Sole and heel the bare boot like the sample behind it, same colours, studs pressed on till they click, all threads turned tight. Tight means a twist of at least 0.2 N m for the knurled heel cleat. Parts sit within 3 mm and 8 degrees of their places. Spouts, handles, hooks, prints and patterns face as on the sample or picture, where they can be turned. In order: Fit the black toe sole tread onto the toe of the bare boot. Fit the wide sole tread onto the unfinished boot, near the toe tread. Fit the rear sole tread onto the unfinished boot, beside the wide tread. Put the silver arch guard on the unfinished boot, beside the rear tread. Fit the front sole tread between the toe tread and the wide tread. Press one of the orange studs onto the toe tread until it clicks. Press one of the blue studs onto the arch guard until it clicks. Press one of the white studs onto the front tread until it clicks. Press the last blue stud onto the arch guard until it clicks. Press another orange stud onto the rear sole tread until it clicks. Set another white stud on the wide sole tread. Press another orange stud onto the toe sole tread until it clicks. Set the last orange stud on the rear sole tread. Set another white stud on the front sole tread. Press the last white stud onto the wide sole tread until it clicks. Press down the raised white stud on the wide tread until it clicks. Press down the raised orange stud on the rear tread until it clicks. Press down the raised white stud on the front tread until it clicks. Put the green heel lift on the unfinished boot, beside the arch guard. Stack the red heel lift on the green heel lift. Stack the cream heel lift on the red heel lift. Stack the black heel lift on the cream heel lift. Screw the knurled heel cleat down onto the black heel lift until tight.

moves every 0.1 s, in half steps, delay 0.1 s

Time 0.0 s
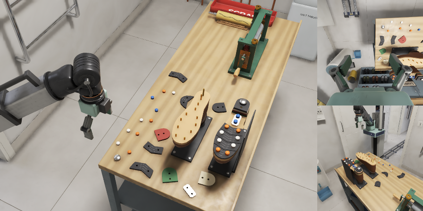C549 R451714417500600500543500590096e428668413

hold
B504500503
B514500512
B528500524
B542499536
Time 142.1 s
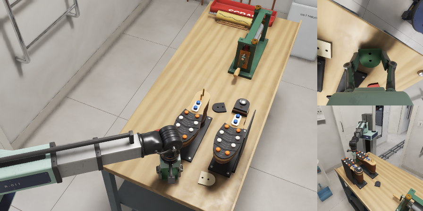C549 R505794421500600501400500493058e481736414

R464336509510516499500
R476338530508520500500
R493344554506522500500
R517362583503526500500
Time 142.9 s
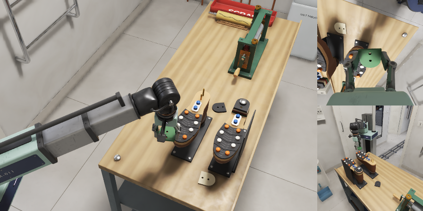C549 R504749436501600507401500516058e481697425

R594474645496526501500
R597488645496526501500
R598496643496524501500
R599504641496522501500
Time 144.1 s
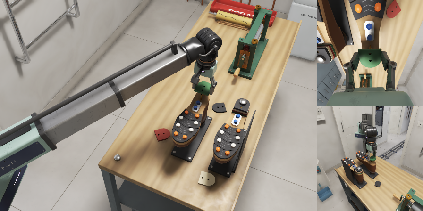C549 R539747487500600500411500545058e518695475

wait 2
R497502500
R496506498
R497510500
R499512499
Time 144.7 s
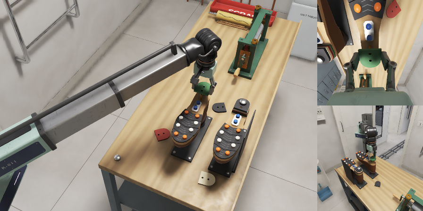C549 R539748487501600500411500545058e517695475

R500514500
R500514500
R500516500
R500516500
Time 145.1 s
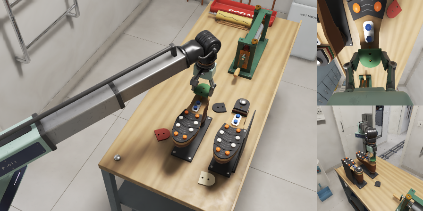C549 R539750487501600500411500545058e517698475

R500516500
R500516500
R500516500
R500516500
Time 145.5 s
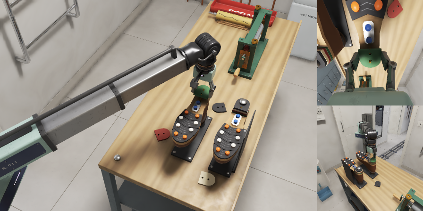C549 R539753487501600500410500545058e517699475

R500516500
R500516500
R500514500
R500514500
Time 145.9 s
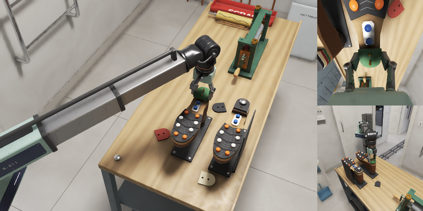C549 R539756487500600500411500545058e517702475

R500514500
R500514500
R500514500
R500512500
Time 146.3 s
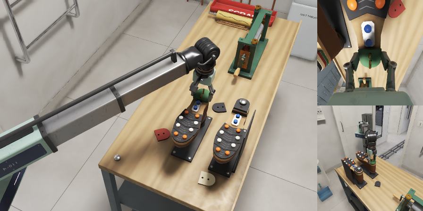C549 R539758487501600500411500545058e517704475

hold
hold
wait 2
R500502500501500501513
hold
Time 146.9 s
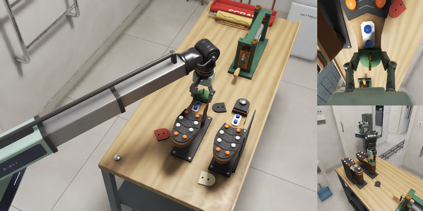C549 R539759487501600500411500545058e517705475

hold
hold
hold
R500490500
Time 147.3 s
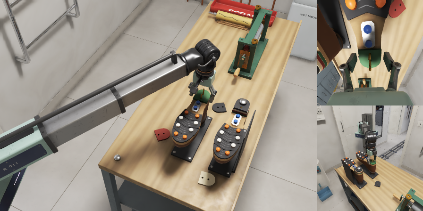C549 R539759487500600501410500545071e517705474

R500480500
R489466494500504500500
R474458486500512500500
R443458482500524500500
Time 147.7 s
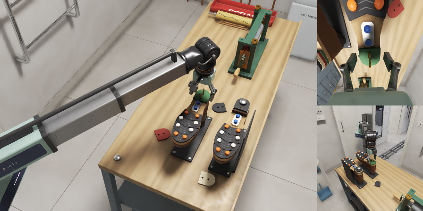C549 R538756487500600501411500545071e517703474

R410466483500538500500
R384492488500548500500
R372520491500556500500
R374558489500560500500
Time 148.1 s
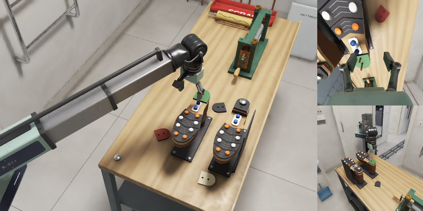C549 R524751484500600501422500563071e505698471

R386592481499560501500
R402618468499558501500
R421634456499554501500
R439642450501548501500
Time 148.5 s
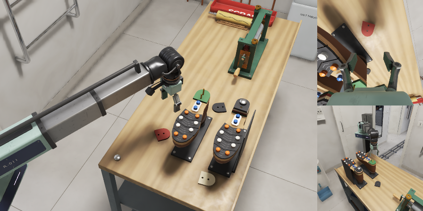C549 R504769480500600500450500586071e484714467

R451644450501542501500
R466630461501530501500
R478606474500520500500
R488572487
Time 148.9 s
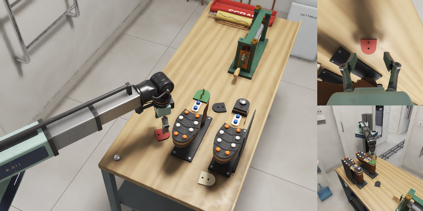C549 R498790473500600501467499595071e477733460

hold
hold
hold
hold
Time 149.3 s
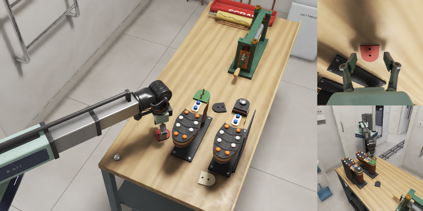C549 R497795473500600500469500595071e476737459

R501518499
R500534497499502501500
R501540499
R501534499
R500520500
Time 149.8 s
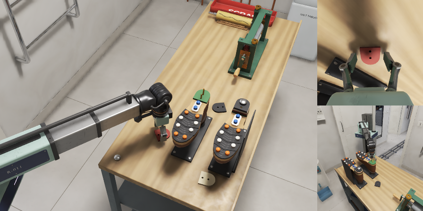C549 R497799472499600500470500595071e477741459

hold
R500504500
hold
hold
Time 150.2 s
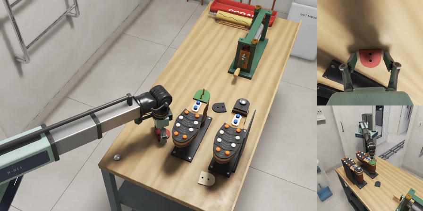C549 R497801472499600500470500595071e477743459

R500500500500500500460
R500500500500500500460
R500500500500500500460
R500500500500500500460
R500500500500500500490
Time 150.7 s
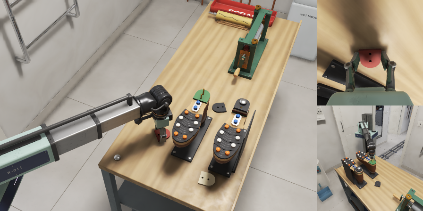C549 R497801472500600500470500595056e477743459

R500500500500500500490
R501484501500500500490
R504458504500498500500
R512422513501490499500
R523386525501478499500
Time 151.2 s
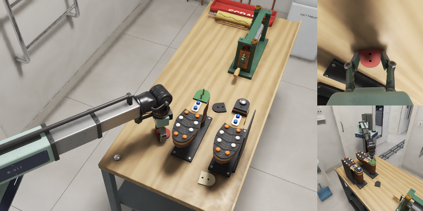C549 R498798473500600500470500595056e477738460

R537362537501468499500
R548350545500458497500
R559350549500452497500
R570352549500448497500
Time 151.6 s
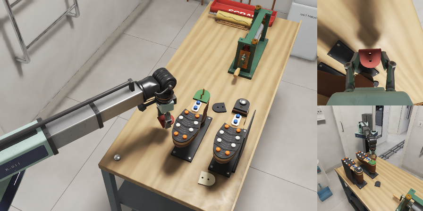C549 R504777478501600500453500588056e483718466

R585358544500444500500
R601366537500440500500
R615384527500438500500
R628410517500440500500
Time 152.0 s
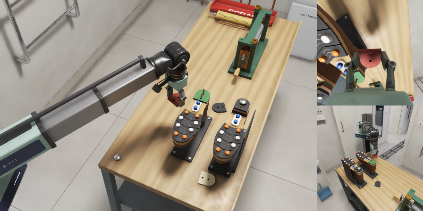C549 R517754485501600501428500569056e498699472

R621444510499448501500
R602482506496460501500
R569506501497474500500
R537516501
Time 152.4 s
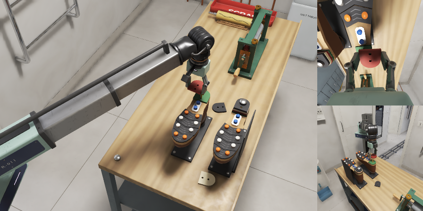C549 R536745487500600500412500547056e516693475

R514514500
R503508500500498500500
hold
R500500500
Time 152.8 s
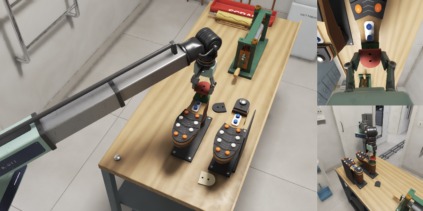C549 R539747487500600500410500543056e517695475

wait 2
R500500500
R501504501
R501508501
R501512501
R500514500
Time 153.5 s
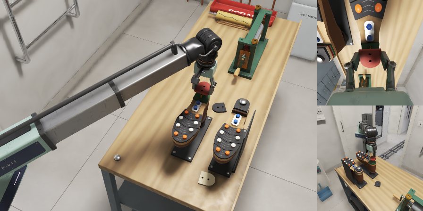C549 R539748487500600500410500543056e518695475

R500514500
R500514500
R500514500
R500514500
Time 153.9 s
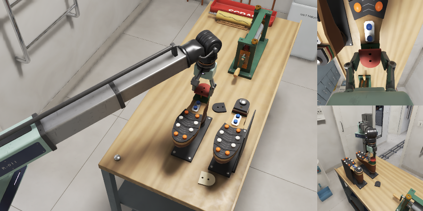C549 R539750487500600500410500543056e518698475

R500516500
R500516500
R500516500
R500516500
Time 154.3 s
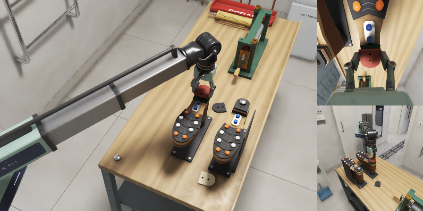C549 R539752487500600500410500543056e518699475

R500516500
R500516500
R500514500
R500514500
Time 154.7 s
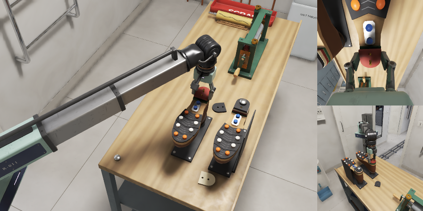C549 R539755487500600500410500543056e518702475

R500510500
hold
hold
hold
